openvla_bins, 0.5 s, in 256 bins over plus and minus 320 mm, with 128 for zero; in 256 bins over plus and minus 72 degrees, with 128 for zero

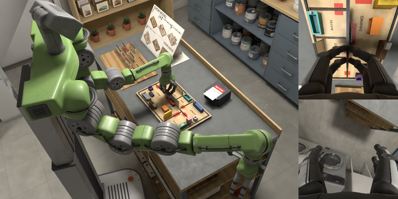R 372 308 1112, 10 67 73, 60 -62 50, 126, tips 18 -74 147, 18 74 147, -18 74 147, -18 -74 147. L 118 -46 1775, 11 69 71, -85 44 -29, 0, tips 18 6 146, 18 -10 146, -18 -10 146, -18 7 146. Base. Camera 1353, -10 -68 -73

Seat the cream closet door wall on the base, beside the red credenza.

128 128 128 128 128 128 255 128 128 128 128 128 128 128 128 128 128 128 128 128 129 130 128 128 128 0 128 128 128 128 128 128 128 128 128 128 128 128 128 128 128
